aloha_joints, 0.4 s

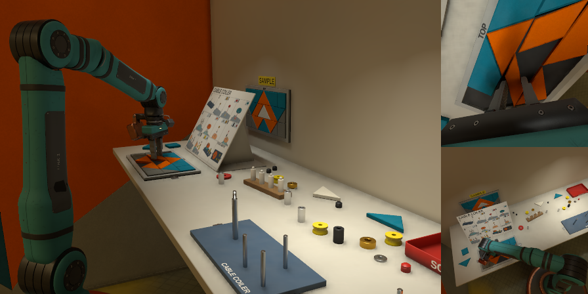R joints -27 1 113 0 66 -86, 571 265 27, 0 0 -100, -92 -39 0, 29. Camera -245 -1051 389, 64 74 -22, 75 -66 -3
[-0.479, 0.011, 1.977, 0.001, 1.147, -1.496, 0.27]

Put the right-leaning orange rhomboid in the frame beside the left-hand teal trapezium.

[-0.480, 0.014, 1.980, 0.000, 1.144, -1.496, 0.38]
